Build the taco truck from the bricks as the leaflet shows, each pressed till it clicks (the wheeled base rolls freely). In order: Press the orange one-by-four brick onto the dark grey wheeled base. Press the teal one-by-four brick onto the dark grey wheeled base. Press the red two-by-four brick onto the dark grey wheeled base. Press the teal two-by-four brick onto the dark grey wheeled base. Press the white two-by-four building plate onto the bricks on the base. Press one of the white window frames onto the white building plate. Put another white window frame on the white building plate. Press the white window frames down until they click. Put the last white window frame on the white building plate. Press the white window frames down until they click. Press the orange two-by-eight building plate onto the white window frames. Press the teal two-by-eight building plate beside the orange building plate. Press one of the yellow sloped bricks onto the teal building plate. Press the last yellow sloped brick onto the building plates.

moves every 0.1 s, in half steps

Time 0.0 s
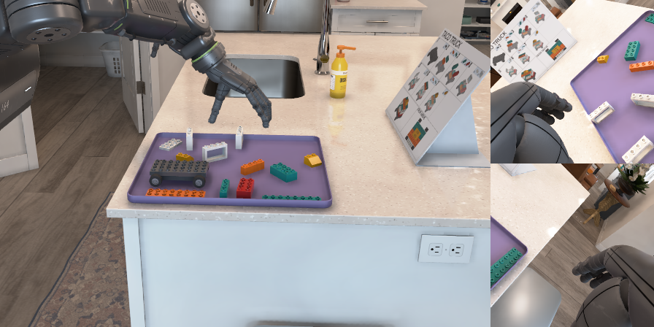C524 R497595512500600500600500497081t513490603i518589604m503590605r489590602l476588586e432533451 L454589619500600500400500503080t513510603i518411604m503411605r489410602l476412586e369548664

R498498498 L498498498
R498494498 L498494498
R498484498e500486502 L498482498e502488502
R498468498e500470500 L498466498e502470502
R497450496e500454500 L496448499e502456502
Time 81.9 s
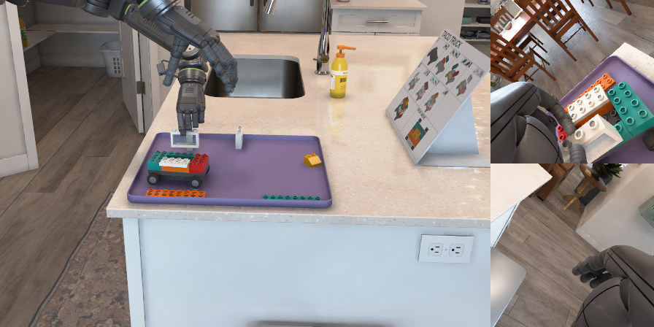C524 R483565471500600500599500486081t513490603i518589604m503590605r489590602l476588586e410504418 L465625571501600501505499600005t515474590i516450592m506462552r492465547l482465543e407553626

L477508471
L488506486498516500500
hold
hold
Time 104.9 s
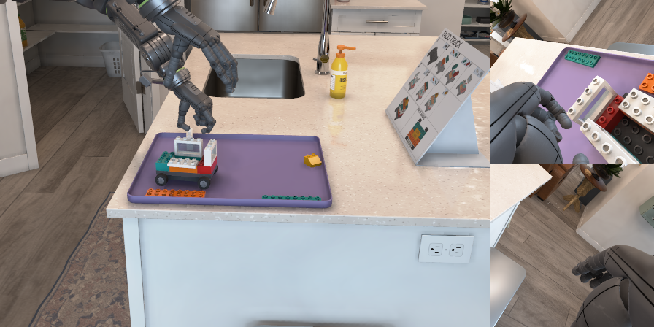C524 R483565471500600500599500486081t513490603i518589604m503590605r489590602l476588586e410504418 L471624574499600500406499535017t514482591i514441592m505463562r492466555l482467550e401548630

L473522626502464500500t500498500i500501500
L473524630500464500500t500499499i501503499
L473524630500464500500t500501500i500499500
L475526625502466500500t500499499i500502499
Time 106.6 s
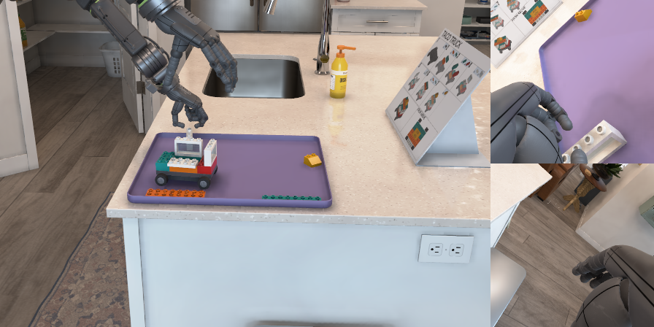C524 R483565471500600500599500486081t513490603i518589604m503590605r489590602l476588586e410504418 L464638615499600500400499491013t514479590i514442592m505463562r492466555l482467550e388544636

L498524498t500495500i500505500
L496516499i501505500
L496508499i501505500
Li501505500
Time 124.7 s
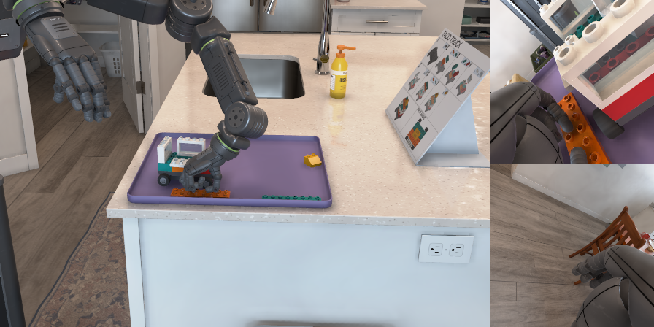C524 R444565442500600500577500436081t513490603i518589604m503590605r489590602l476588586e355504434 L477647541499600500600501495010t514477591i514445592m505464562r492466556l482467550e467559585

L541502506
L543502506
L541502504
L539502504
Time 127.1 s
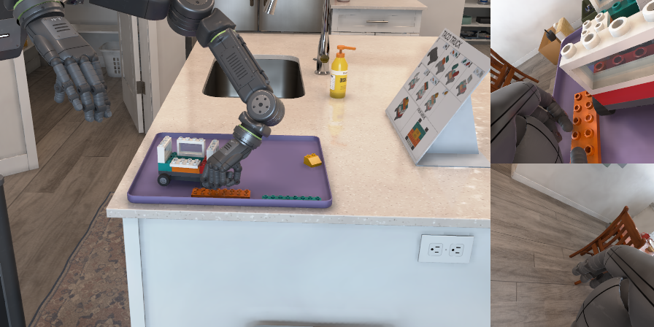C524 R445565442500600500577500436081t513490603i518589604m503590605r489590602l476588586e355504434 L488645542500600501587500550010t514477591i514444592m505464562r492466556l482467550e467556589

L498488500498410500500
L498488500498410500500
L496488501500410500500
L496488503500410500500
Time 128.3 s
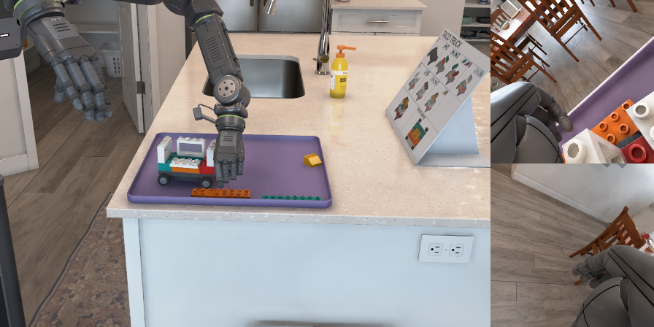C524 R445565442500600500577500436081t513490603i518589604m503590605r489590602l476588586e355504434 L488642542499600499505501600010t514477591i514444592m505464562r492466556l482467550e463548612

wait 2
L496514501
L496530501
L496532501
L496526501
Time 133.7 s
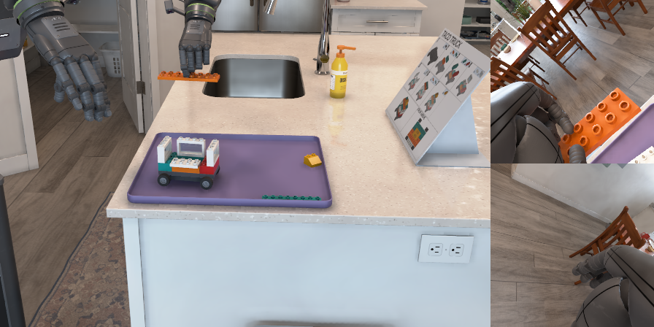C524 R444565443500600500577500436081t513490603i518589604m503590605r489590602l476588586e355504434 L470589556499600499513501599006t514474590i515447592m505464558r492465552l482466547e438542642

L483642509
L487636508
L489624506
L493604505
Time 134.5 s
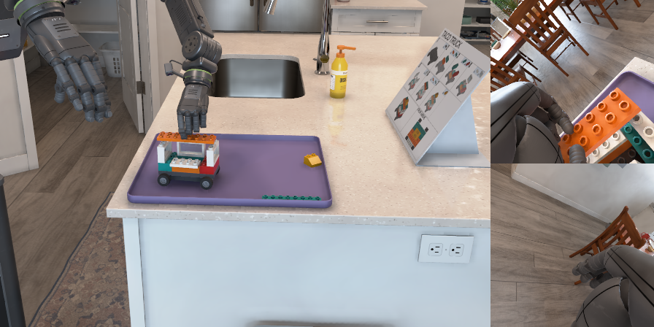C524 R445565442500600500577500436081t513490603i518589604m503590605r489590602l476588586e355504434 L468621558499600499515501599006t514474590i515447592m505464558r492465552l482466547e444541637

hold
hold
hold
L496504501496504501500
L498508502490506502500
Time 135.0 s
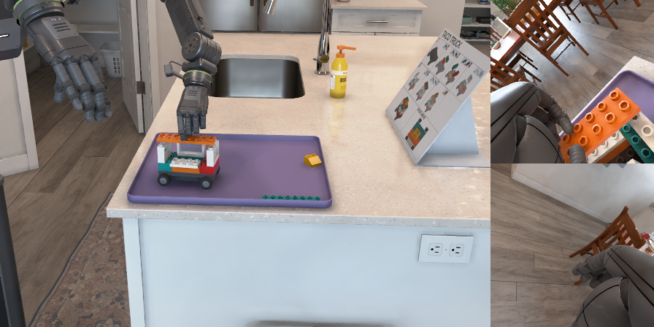C524 R445565442500600500577500436081t513490603i518589604m503590605r489590602l476588586e355504434 L468622558500600499515501599006t514474590i515447592m505464558r492465552l482466547e444541637

L498510502
L498510502494504499500
L496508501
L496506501
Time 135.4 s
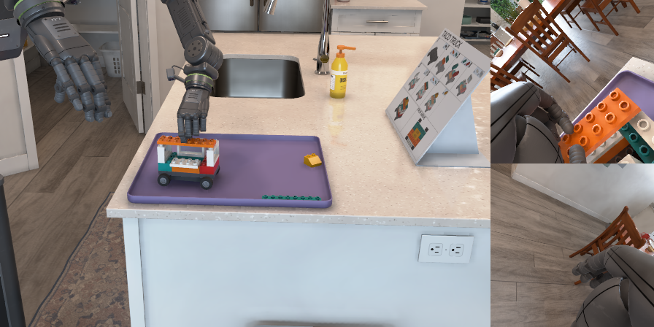C524 R445565442500600500577500436081t513490603i518589604m503590605r489590602l476588586e355504434 L468624558499600495518505598006t514474590i515447592m505464558r492465552l482466547e445541637

L496504501
L496504501
hold
hold
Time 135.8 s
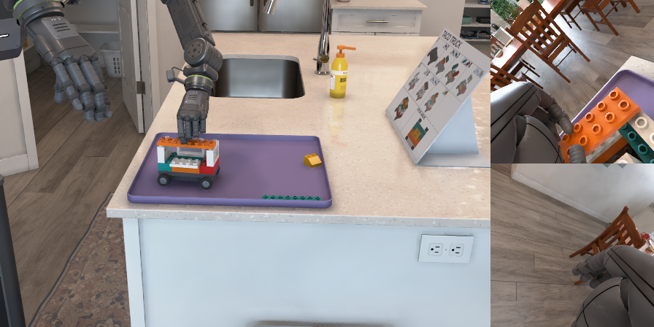C524 R444565442500600500577500436081t513490603i518589604m503590605r489590602l476588586e355504434 L468625558499600495518505598006t515474590i515447591m505464558r492465552l482466547e445541637

hold
hold
hold
L498504500
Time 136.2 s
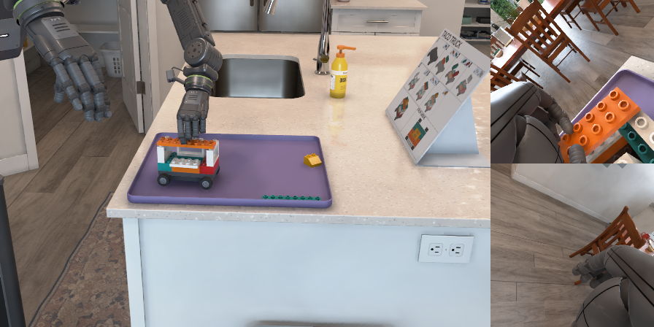C524 R444565442500600500577500436081t513490603i518589604m503590605r489590602l476588586e355504434 L468625558499600495518505598006t515474590i515447591m505464558r492465552l482466547e445541637

L498508500
L498512500
L498516500500500500500
L498518500
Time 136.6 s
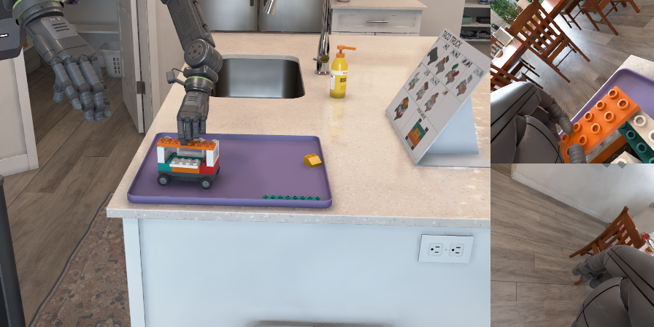C524 R444565442500600500577500436081t513490603i518589604m503590605r489590602l476588586e355504434 L468626558499600495518505598006t515474589i515447591m505463558r492465552l482466547e446541636

L498518500
hold
hold
hold
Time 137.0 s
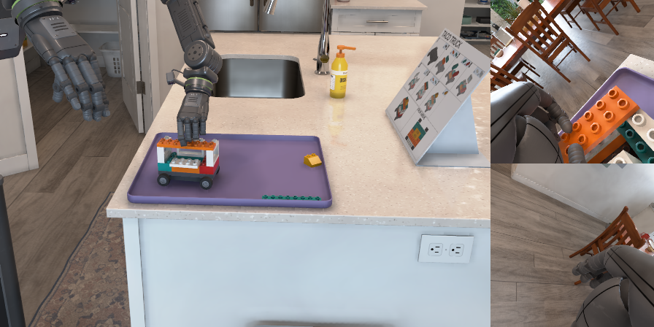C524 R444565443500600500577500436081t513490603i518589604m503590605r489590602l476588586e355504434 L468626558500600494518506598006t515474588i515446590m505463558r492465552l482466547e446541635

L498516498
hold
hold
L496518499
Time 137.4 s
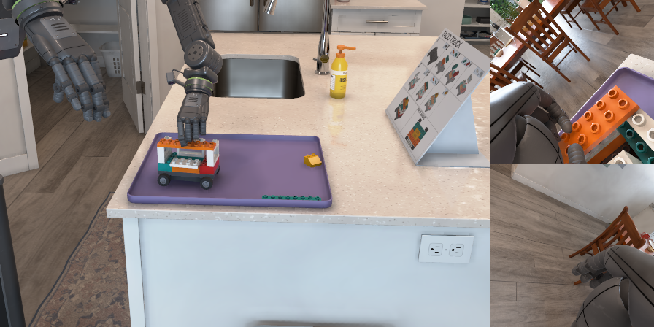C524 R444565443500600500577500436081t513490603i518589604m503590605r489590602l476588586e356504434 L468626558500600494518505598006t515474588i515446590m505463558r492465552l482466547e446541635

L498522498
L498524498
L498528498
hold
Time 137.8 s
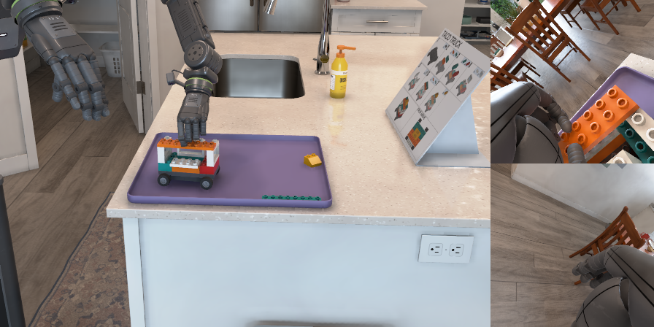C524 R444565443500600500577500436081t513490603i518589604m503590605r489590602l476588586e356504434 L468626558500600494518506598006t515474587i515446589m505463558r492465552l482466547e447541635

hold
L504502497500500500500
hold
L504502497
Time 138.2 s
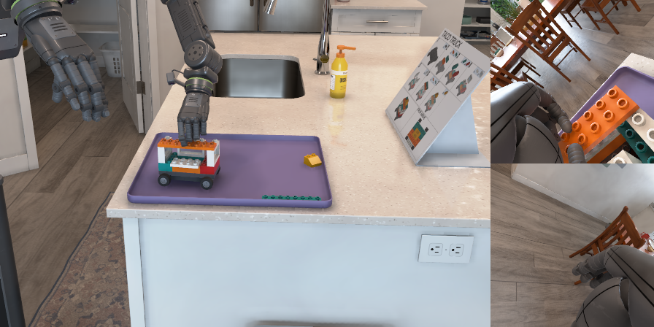C524 R444565442500600500577500436081t513490603i518589604m503590605r489590602l476588586e355504434 L469626558500600494518505598006t515474588i515447590m505463558r492465552l482466547e446541635

hold
hold
hold
hold
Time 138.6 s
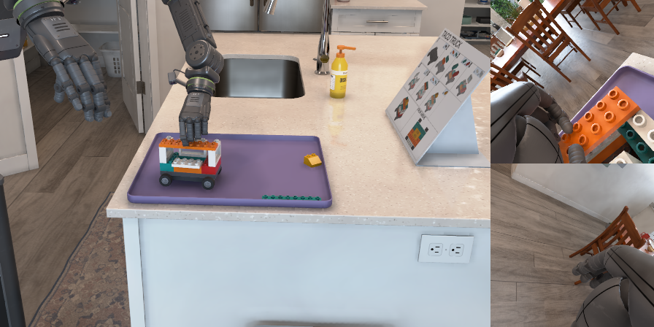C524 R444565442500600500577500436081t513490603i518589604m503590605r489590602l476588586e355504434 L469626558500600494518506598006t515474589i515447591m505463558r492465552l482466547e446541635

hold
hold
hold
hold
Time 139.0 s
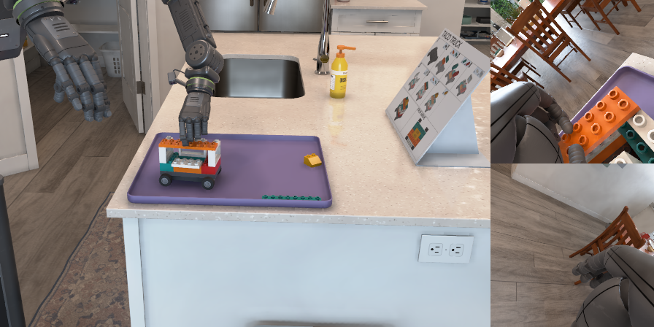C524 R444565442500600500577500436081t513490603i518589604m503590605r489590602l476588586e355504434 L469626558500600494518506598006t515474589i515447591m505463558r492465552l482466547e446541635

hold
hold
Li500502500
Lt500500501i500501500m500500501r500500501
Lt500502502i500499501m500500503r500500502l500501502
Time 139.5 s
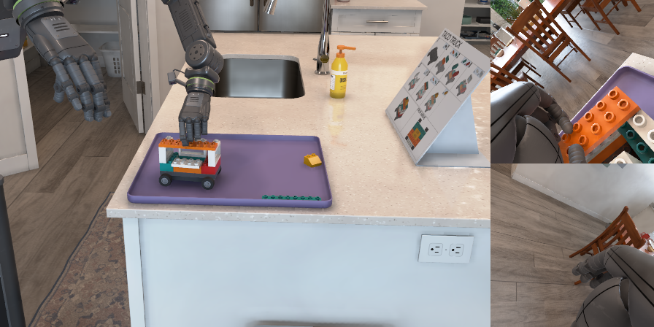C524 R444565442500600500577500436081t513490603i518589604m503590605r489590602l476588586e355504434 L469626558500600494518506598006t515474589i515447591m505464558r492465552l482466547e446541635

Lt500503502i500497501m500500504
L496504501r500500502l500501502
L496494501t499504502i499496501
L496482501500502500500t500501502i500499501r500501502l500500501
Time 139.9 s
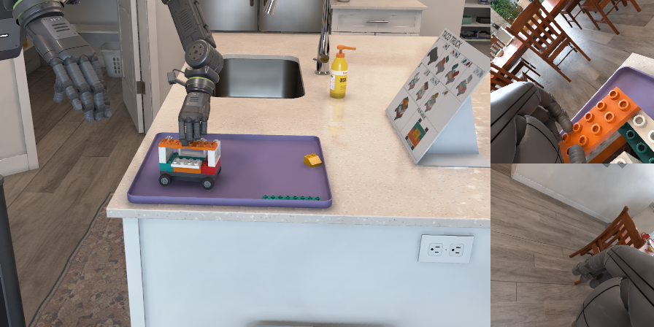C524 R444565442500600500577500436081t513490603i518589604m503590605r489590602l476588586e355504434 L469626558500600495518505598009t514476590i515444591m505464562r492466554l482467549e446541636

L498480500500514500500t500499501i500502500m500500499r500501500l500499500
L496480499502528500500m500500498r500500498l500500499
L496488499502538500500t500498499l500500498
L495494497504544497500t500497500i500503500m500500501r500500501l500500501
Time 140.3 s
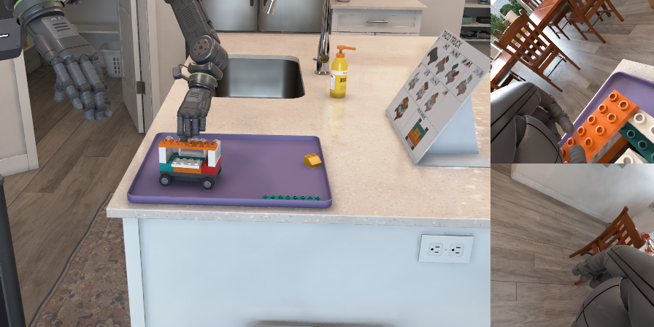C524 R444565442500600500577500436081t513490603i518589604m503590605r489590602l476588586e355504434 L469623558499600495531505595006t515474590i515447591m505464560r492466553l482467548e447541635

L495498497504546497500t500499500i500501500m500500501r500500501l501500501
L497498496504546497500t500500501i500501501m500500502r500500502l501500502
L498498498504546499500t500501500i500501500
L496498499504546499500t500500499i500502499m500500499r500500499l500500499e525504468
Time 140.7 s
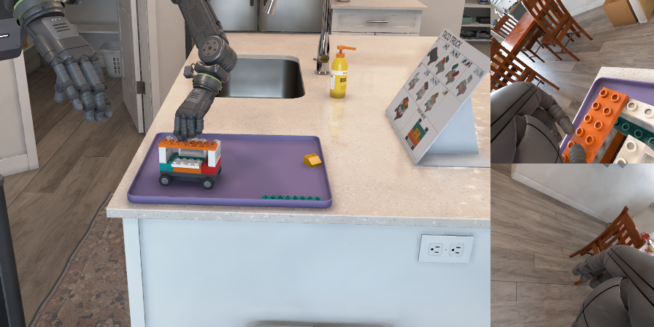C524 R445565442500600500577500436081t513490603i518589604m503590605r489590602l476588586e355504434 L469623558500600497552503586005t514474591i515448592m505464562r492466555l482467550e451540631

L494498499504546499500t500501500i500501500m500500501r500500501l500501500
L496498499504546499500t500498499i500502499m500500499r500500499l500500499
L496498499504546497500t500498501i500500501m500500501r500500501l500500501
L498498498502542498500t500498500i500501500
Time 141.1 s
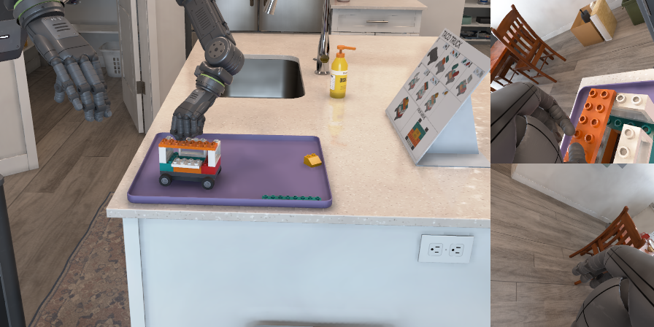C524 R445565442500600500577500436081t513490603i518589604m503590605r489590602l476588586e355504434 L469623558500600499574501568003t514472590i515449591m506464562r492466555l482467550e455541626

L496498499502530500500i500501500m500500499r500500499l500500499
L496498499502518500500i500500501m500500501r500500501l501500500
Li500499500l501500500
Li500499500r500500501l500500501
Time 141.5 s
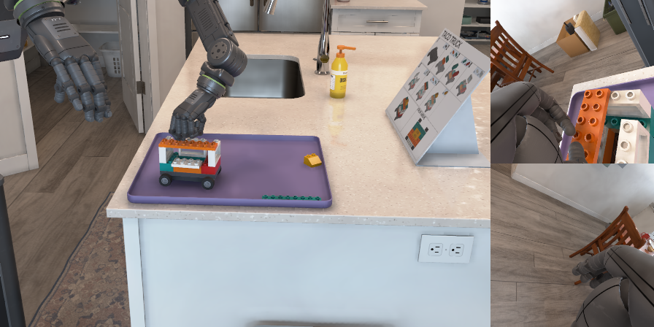C524 R445565442500600500577500436081t513490603i518589604m503590605r489590602l476588586e355504434 L468623557500600500580500560002t515472590i515449592m506464562r492466556l483467550e457541623

hold
hold
L500502500
L500506498
L500512498
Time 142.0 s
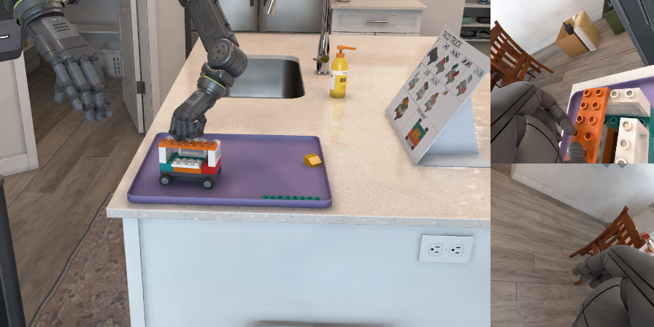C524 R445565442500600500577500436081t513490603i518589604m503590605r489590602l476588586e355504434 L469624557500600500580500559002t515472590i515449592m506464563r492466556l482467550e457541623

L498514498
L498514500
L498514500
L498516502t500500501
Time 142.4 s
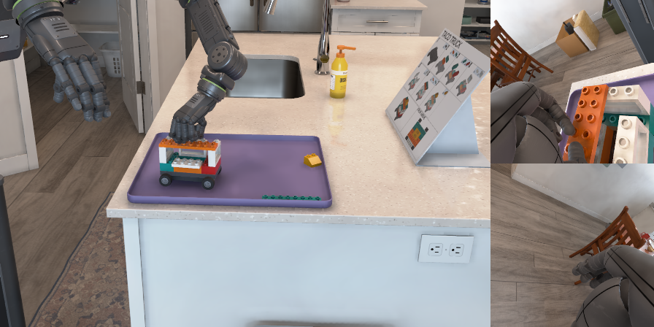C524 R444565442500600500577500436081t513490603i518589604m503590605r489590602l476588586e355504434 L469625557500600500580500559002t514472589i515450590m506464563r492466556l482467550e458541622

L498520502
L498524502i499500502
L500528502
L500528502
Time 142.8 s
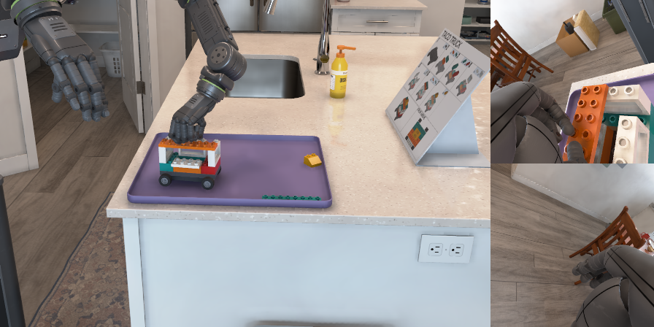C524 R444565442500600500577500436081t513490603i518589604m503590605r489590602l476588586e355505434 L468625557500600500580500560001t514471588i516451589m506464563r492466556l482467550e458541621

L501526504
L501514504
L501502506t500502504i499498505
L501490506
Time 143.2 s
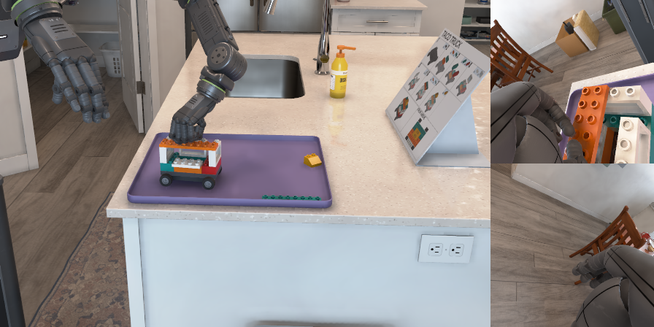C524 R444566442500600500577500436081t513490603i518589604m503590605r489590602l476588586e355505434 L468625557500600500580500559000t514470588i516452589m506464563r492466556l482467550e458542621

L499482506t500503505i499497505
L497482505t500504504i498496505
Lt500502502i499496504
Lt500500498i500499500
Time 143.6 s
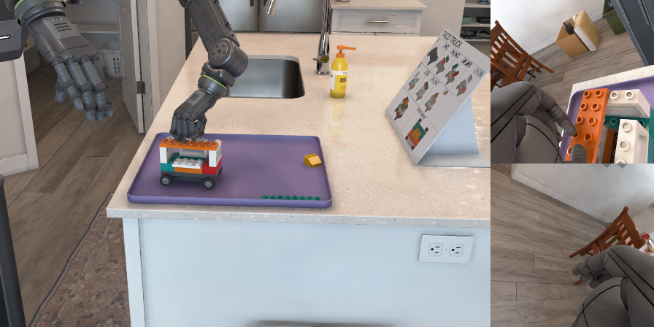C524 R445565443500600500577500436081t513490603i518589604m503590605r489590602l476588586e355504434 L469623557500600500580500560005t514473593i514447595m506464563r492466556l482467550e457541623

Li500501497
Lt500499498i501502497
hold
hold
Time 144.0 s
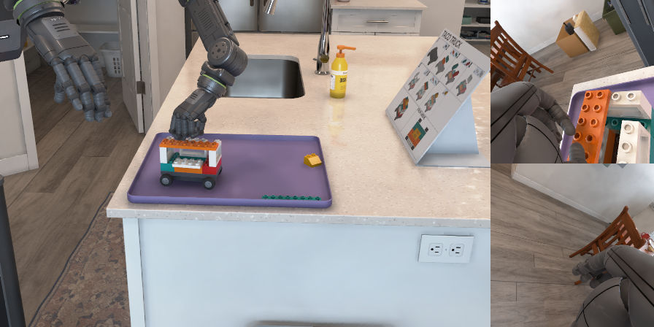C524 R445565442500600500577500436081t513490603i518589604m503590605r489590602l476588586e355504434 L469623557500600500580500559003t514472591i515449592m506464563r492466556l482467550e457541623

L500502500
L500508500
L500512498
L500514498
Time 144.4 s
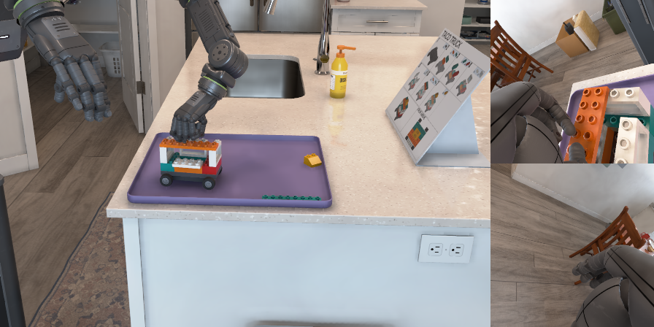C524 R444565442500600500577500436081t513490603i518589604m503590605r489590602l476588586e355504434 L469624557500600500580500559003t514472591i515449592m506464563r492466556l482467550e457541622

L498512500
L498512500
L498514500
L498518502i499499501
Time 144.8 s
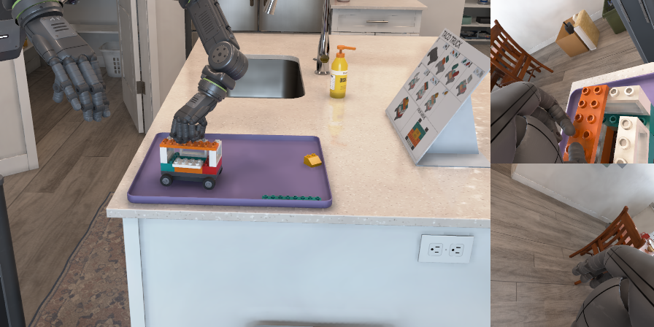C524 R444565442500600500577500436081t513490603i518589604m503590605r489590602l476588586e355504434 L469625557500600500580500560002t514472590i516450591m506464563r492466556l482467550e458541622

L498522502t500499500
L498524502t500499501
L500528502
L500530502
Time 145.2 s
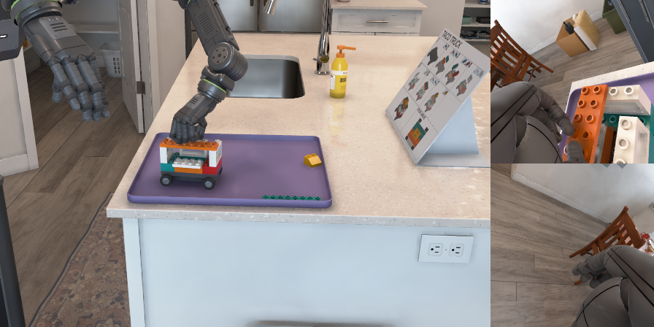C524 R444565442500600500577500436081t513490603i518589604m503590605r489590602l476588586e355505434 L469625557500600500580500559001t514471588i516451588m506464563r492466556l482467550e458542621

Lt501501503i499499503
L501526504t501502504i499498504
L501514506t501502505i499497505
L501502506
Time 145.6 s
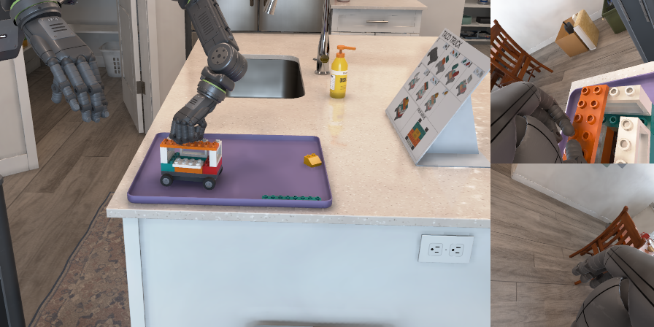C524 R444565442500600500577500436081t513490603i518589604m503590605r489590602l476588586e355505434 L469625556500600500580500559000t514470587i516452588m506464563r492466556l482467550e458542621

L501490506t501503506i498496506
L501482504
L497482505t501505504i498495506
L494486503i498495504
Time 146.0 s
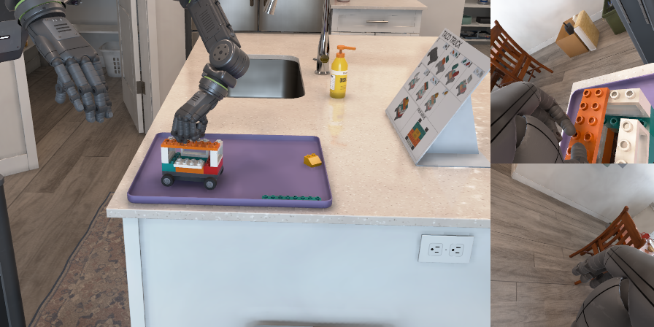C524 R445565442500600500577500436081t513490603i518589604m503590605r489590602l476588586e355505434 L470624557500600500580500559005t515473593i514447595m506464563r492466556l482467550e457542622

Lt500501499i500499501
Lt500499498i501502497
Lt499498497i501503496
hold
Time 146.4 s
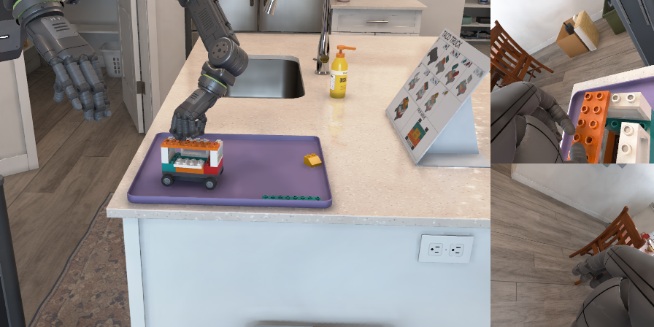C524 R444565442500600500577500436081t513490603i518589604m503590605r489590602l476588586e355504434 L469623557500600500580500559003t515472591i515449592m506464563r492466556l482467550e457541623

L498498500i500501499
L498492500
L498484498500498500500
L509478495500486500500
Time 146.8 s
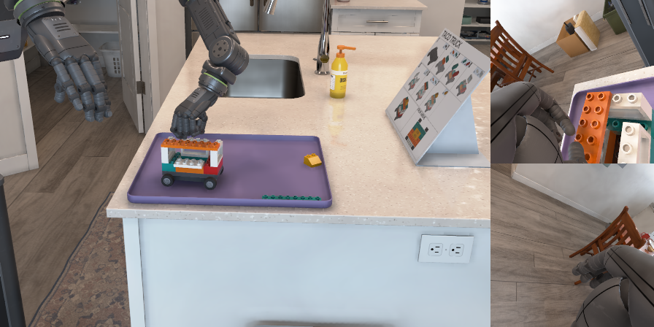C524 R445565442500600500577500436081t513490603i518589604m503590605r489590602l476588586e355504435 L469622557500600500580500560002t514471590i515449592m506464563r492466556l482467550e457541623

L525478490500474500500t500504500i500497500
L554486480500456500500t500506500i499495500
L584498469500444500500e518496473
L609512461500436500500e529502453
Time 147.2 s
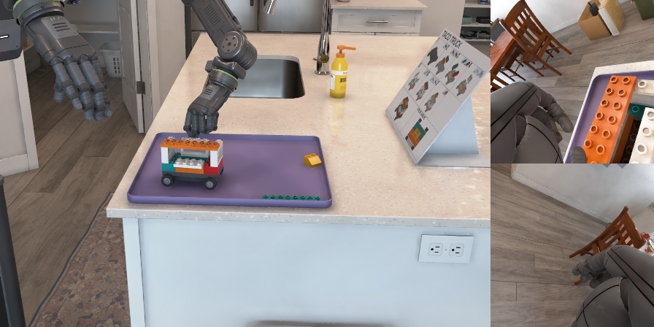C524 R444565442500600500577500436081t513490603i518589604m503590605r489590602l476588586e355504434 L479620554499600500564500577010t514477590i514445592m506464563r492466556l482467550e457541623

L625524455500432498500e537508438
L632534451500432498500e536518430
L634540451500432498500e536526420
L632546451499434496500e533542414
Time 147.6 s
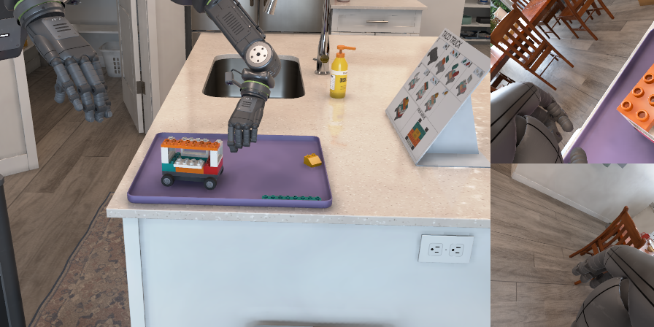C524 R445565442500600500577500436081t513490603i518589604m503590605r489590602l476588586e355504434 L500625547499600500532500595011t514477590i514444592m506464563r492466556l482467550e463543613

L631552454499434496500e529560409
L621562455499434496500e518576408
L609568461500436498500e508586406
L582570469500442498500e500582419
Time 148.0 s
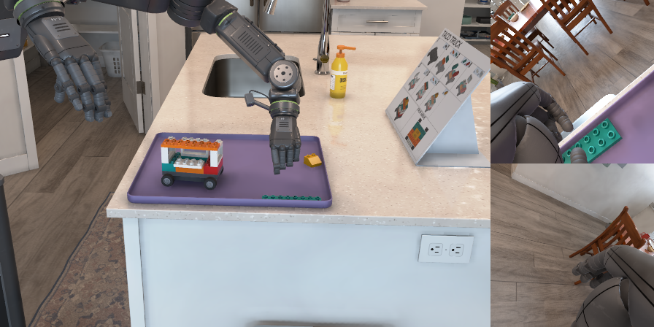C524 R445565442500600500577500436081t513490603i518589604m503590605r489590602l476588586e355504434 L519635540499600500498500600011t514477590i514444592m506464563r492466556l482467550e467553598

L556566479500452498500
L529548490500468498500
hold
hold
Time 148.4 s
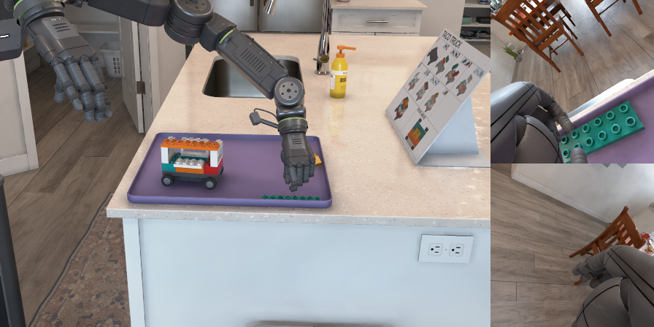C524 R445565442500600500577500436081t513490603i518589604m503590605r489590602l476588586e355504434 L525642538499600500481500598011t514477590i514444592m506464563r492466556l482467550e466561591

L498502500502496498500
hold
hold
L496498499
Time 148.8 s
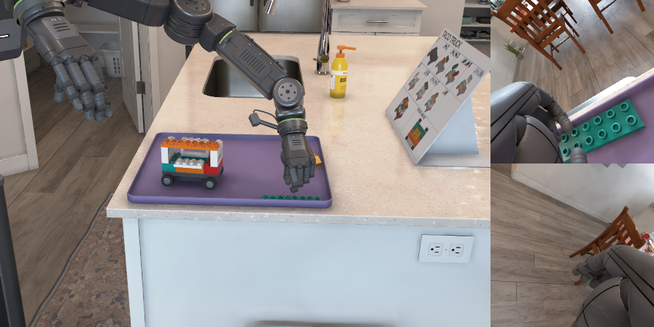C524 R445565442500600500577500436081t513490603i518589604m503590605r489590602l476588586e355504434 L525642538500600500480500598011t514477590i514444592m506464563r492466556l482467550e466561591

hold
hold
L496506503
L499514504
L499522504
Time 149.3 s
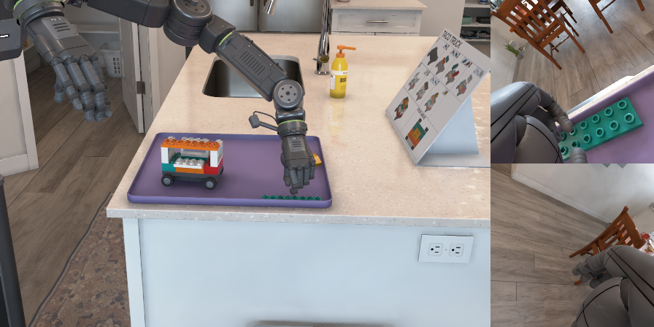C524 R445565442500600500577500436081t513490603i518589604m503590605r489590602l476588586e355504434 L525643538500600500480499598011t514477590i514444592m506464563r492466556l482467550e466562590

L498522502
L496516501
L494512501
hold
